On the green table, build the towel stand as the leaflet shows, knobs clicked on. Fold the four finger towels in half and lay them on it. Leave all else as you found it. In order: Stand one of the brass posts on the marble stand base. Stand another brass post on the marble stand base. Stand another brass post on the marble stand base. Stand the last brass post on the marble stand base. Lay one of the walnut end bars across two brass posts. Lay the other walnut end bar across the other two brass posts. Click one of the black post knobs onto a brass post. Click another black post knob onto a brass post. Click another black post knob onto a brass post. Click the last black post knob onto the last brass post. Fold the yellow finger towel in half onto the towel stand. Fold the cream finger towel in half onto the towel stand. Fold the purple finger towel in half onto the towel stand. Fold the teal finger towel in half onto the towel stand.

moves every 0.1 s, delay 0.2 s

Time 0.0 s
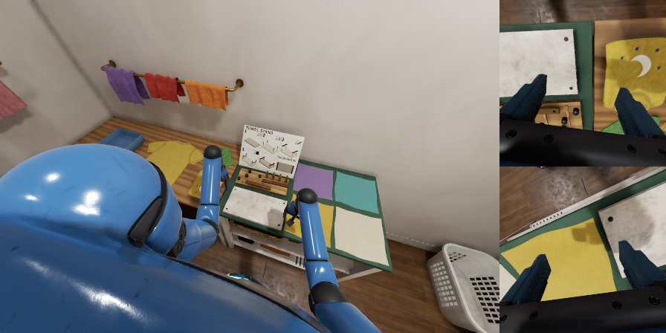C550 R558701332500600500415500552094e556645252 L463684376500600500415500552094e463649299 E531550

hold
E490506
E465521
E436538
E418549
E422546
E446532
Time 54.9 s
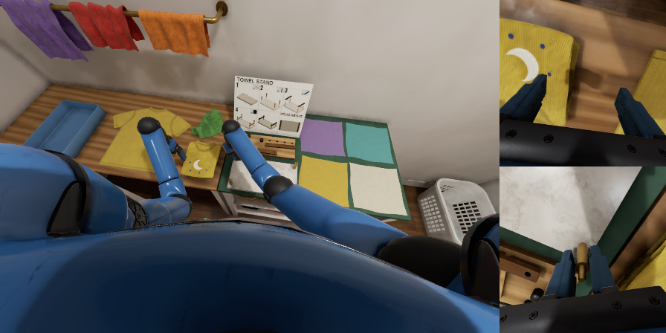C564 R484692359501600499411500454037e526626292 L409680352500600500401500514094e439645282 E508564

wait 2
R500498499
R501495500
R501489500501500500500
R500484500
R500478500
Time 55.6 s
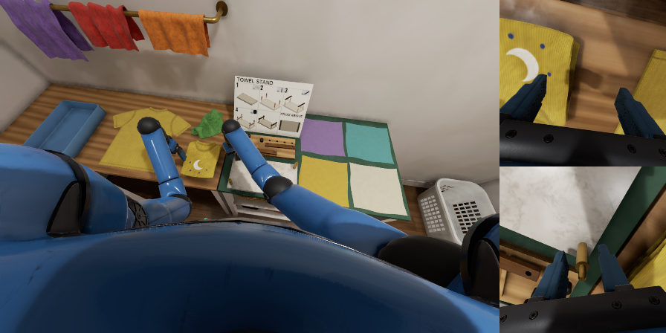C564 R484690359501600500411500454042e526627291 L409680352500600500401500514094e439645282 E508564

R502475500500499501500
R507481502500494501500
R513488505500488500500
R518494507500485500500
R520498508501484501500
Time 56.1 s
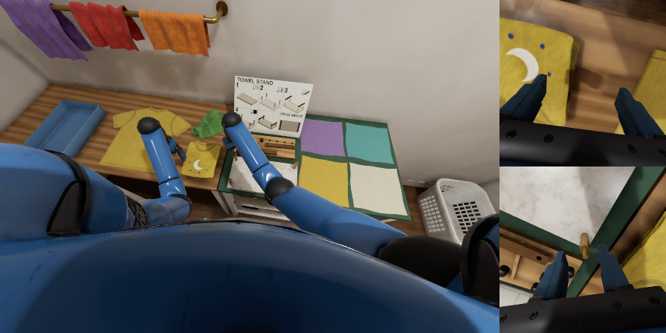C564 R486680360499600501414500448042e528628291 L409680352500600500401500514094e440645282 E508564

R521501508501483501500
R521500508501483501497
R521500508501483501500
R521500508501483501500
R521500508500483500500
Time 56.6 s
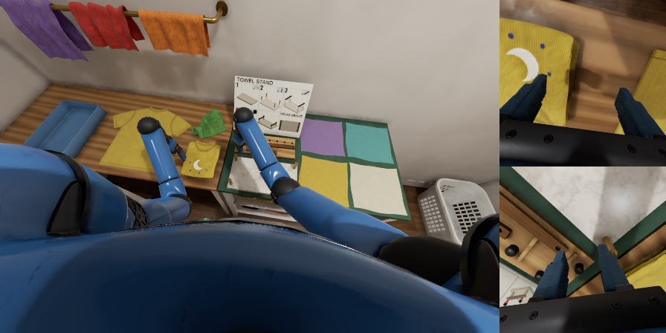C564 R498679364497600502435500424042e534630292 L409680352500600500401500514094e439645282 E508564

R521500508500482500500
R520500509501483501500
R520501508501483501500
R521501508501483501500
R521502507501484501500
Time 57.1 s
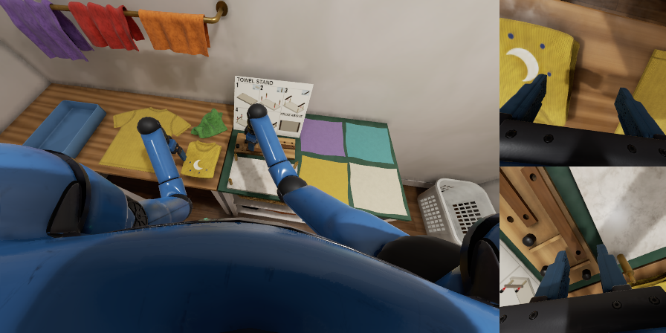C564 R510679370495600501468500405039e539630294 L409680352500600500401500514094e439645282 E508564

R520509505501488500500
R519518502500493500500
R516523500500497500500
R511524499
R506521499
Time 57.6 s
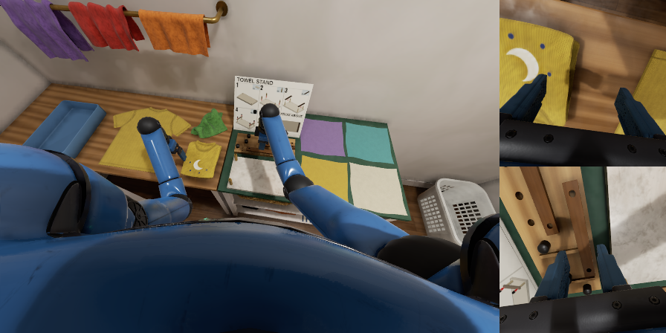C564 R520685372493600501486500401039e544631294 L409680352500600500401500514094e439645282 E508564

R501517499
R499512500
R499507500
R500503500
hold
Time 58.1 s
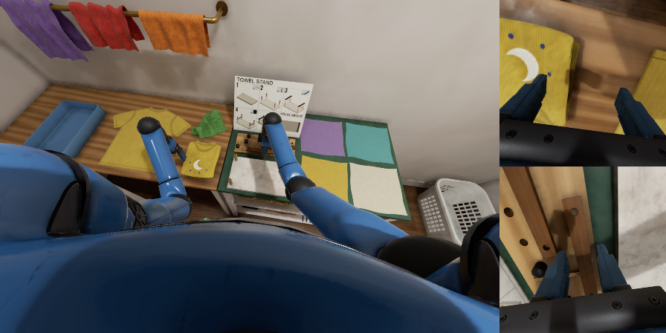C564 R522695372494600501487500401039e545631293 L409680352500600500401500514094e439645282 E508564

hold
hold
R499503500
R499507500
R499508500
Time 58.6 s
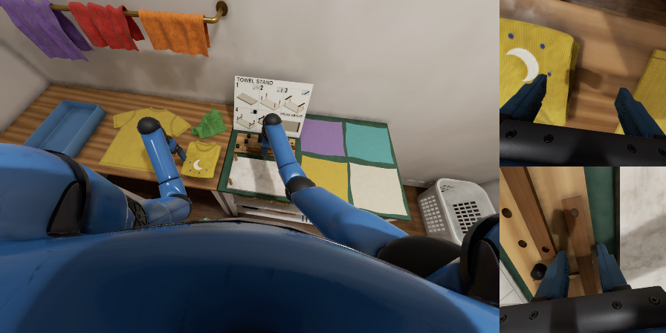C564 R522696372494600501486500401039e545631293 L409680352500600500401500514094e439645282 E508564

R499508500
hold
R500501500
hold
hold
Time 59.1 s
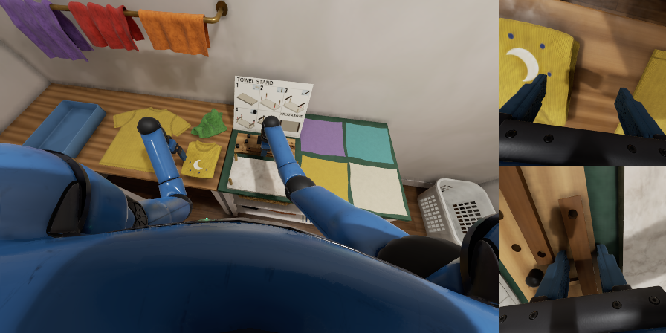C564 R522699372494600501486500401039e545631294 L409680352500600500401500514094e439645282 E508564

R500500500500500500461
hold
hold
R500500500
hold
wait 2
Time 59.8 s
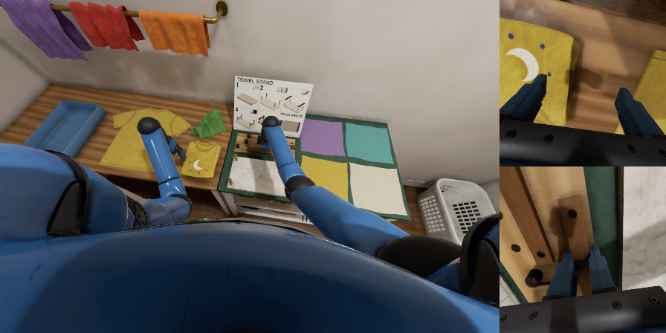C564 R522699372494600501486500401021e544631294 L409680352500600500401500514094e439645282 E508564

hold
R500498500
R500495500
R500490500
R500486499
R499480498499501499500
R498476497499503499500
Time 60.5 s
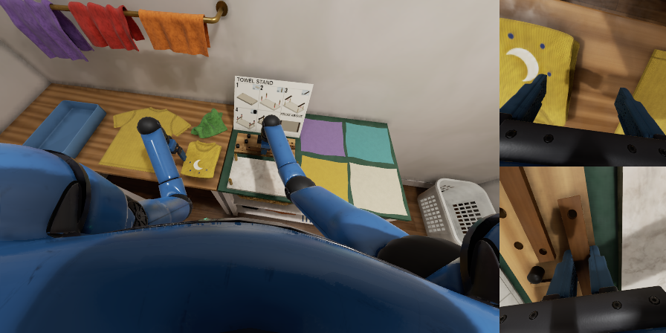C564 R522696372494600501486501401021e545631293 L409680352500600500401500514094e439645282 E508564

R497472496499507498500
R495469493499511496500
R492471491499513496500
R490477489499515497500
R487487488499517498500
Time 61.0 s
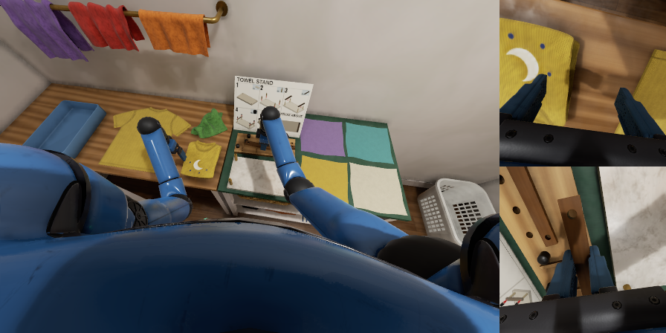C564 R520681369498600501474500404021e542632292 L409680352500600500401500514094e439645282 E508564

R484496487499517500500
R484500487499517500500
R483500487500518500500
R483500487500518500500
R483500487500517501500
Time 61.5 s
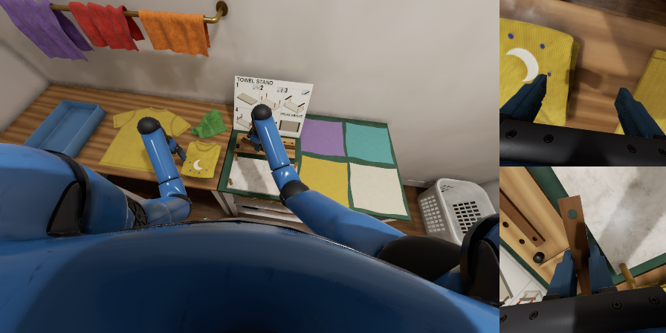C564 R512676362501600500444500417021e539633289 L409680352500600500401500514094e439645282 E508564

R483500487500518501500
R483500486500518500500
R483500486500517500500
R483500487500518500500
R483500487500518500500
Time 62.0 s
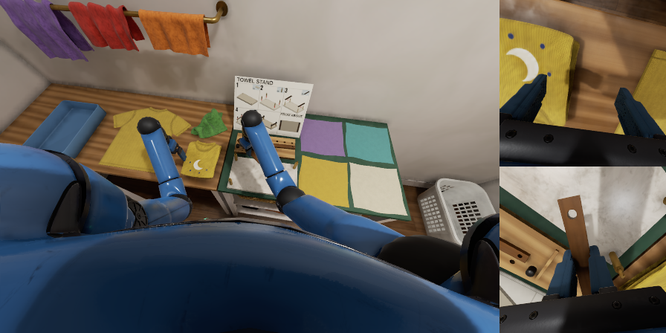C564 R501677354500600500417500444021e536635284 L409680352500600500401500514094e439645282 E508564

R483500487500518500500
R483500487500518501500
R483500487500517501500
R484500486500517500500
R484500486499518500500
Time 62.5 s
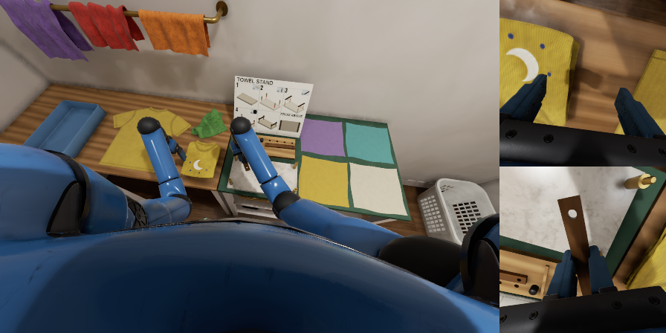C564 R493677348500600500404500473021e533636281 L409680352500600500401500514094e439645282 E508564

R484500487500517500500
R484499488500516500500
R487500490500514500500
R490501492500511500500
R493504494500507501500
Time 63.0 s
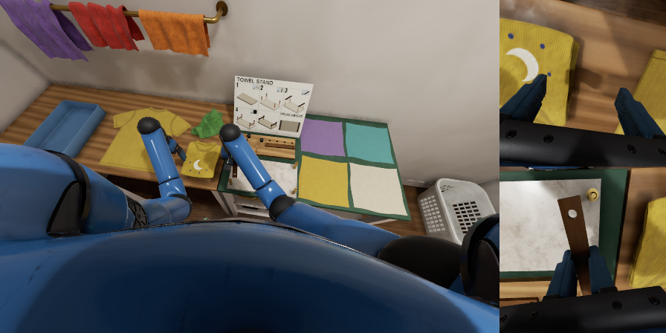C564 R484677341500600500400500506021e530636278 L409680352500600500401500514094e439645282 E508564

R496507497500504501500
R499507499
R500505500
R500503500
hold
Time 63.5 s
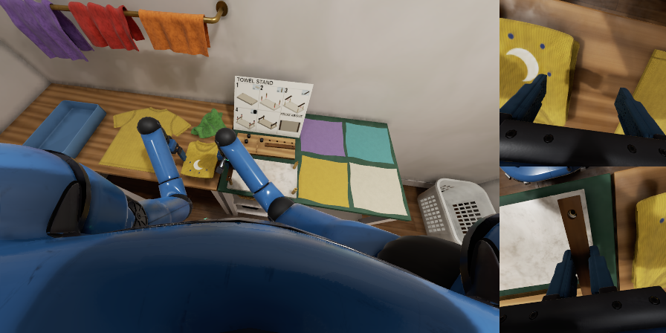C564 R481680339500600500401500516021e529637277 L409680352500600500401500514094e439645282 E508564

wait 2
R500500500
R500502500
R500504500
R500505500
R500505500
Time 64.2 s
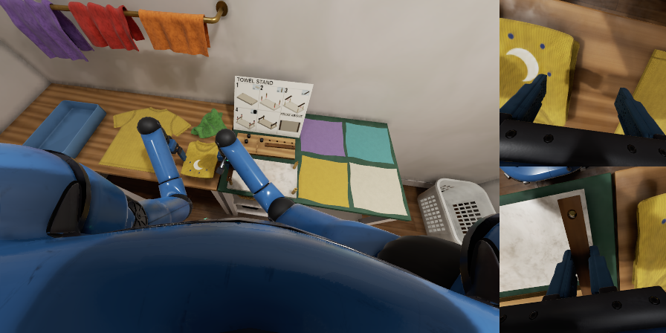C564 R481681339500600500401500515021e529637277 L409680352500600500401500514094e439645282 E508564

R501505500
R501505500
R500504499
R500504499
R500504500
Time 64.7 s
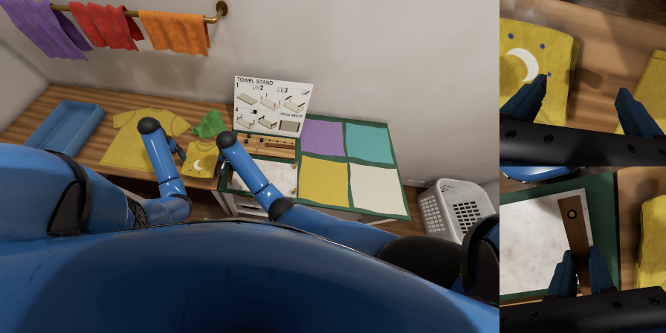C564 R481684339500600500401500515021e530637276 L409680352500600500401500514094e439645282 E508564

R500505500
R500505500
R500505500
R500506500
R500507500
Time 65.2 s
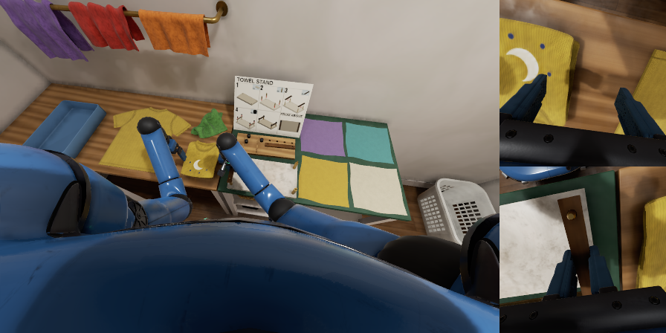C564 R481686339500600500401500515021e530637276 L409680352500600500401500514094e439644282 E508564

R500500501
R500500500
hold
hold
hold
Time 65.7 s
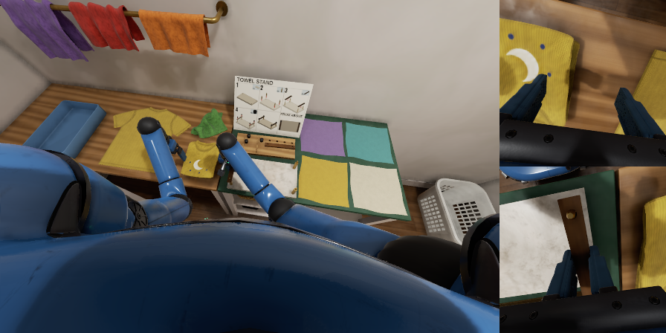C564 R481686339500600500401500515021e530637276 L409680352500600500401500514094e440644282 E508564

hold
hold
hold
R500500500500500500517
hold
